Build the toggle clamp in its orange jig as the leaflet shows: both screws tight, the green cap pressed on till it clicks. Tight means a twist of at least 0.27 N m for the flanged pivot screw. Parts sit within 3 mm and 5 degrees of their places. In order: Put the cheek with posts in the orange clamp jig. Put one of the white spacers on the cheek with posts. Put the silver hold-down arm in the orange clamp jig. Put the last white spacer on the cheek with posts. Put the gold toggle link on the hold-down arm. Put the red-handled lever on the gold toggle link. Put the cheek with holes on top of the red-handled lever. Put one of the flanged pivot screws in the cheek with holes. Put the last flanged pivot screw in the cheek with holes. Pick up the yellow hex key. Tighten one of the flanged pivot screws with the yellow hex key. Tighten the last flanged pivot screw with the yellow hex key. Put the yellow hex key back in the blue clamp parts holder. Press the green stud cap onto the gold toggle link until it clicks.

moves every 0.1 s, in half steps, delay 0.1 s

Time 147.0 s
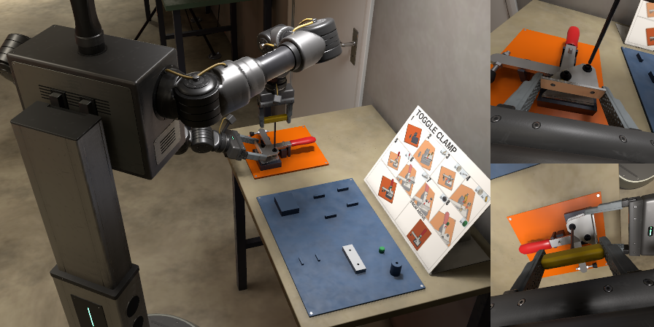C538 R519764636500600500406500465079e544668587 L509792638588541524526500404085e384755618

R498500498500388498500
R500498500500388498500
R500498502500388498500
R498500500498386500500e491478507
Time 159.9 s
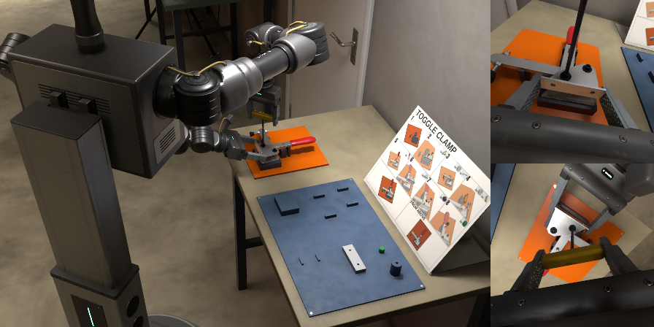C538 R510766642501600500413501549079e538673594 L509792638588541524526500404085e384754617

R500500500500500500500
hold
hold
R498490500500484500500
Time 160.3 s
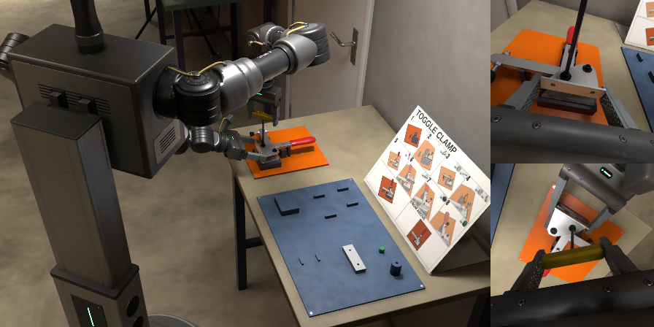C538 R510766642500600500413500550079e539673594 L509792638588541524526500404085e384754617

R498484500500464500500
R500484500500434500500e498472502
R500494500500408500500e496472504
R498498502500396500500
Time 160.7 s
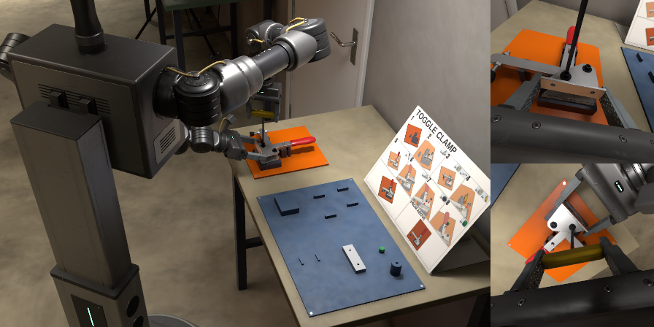C538 R510763642500600500401500517079e539670594 L509792638588541524526500404085e384754617

R498500500500392498500
R500500500500390498500
R500500500500392500500e492474505
R498500502500392500500
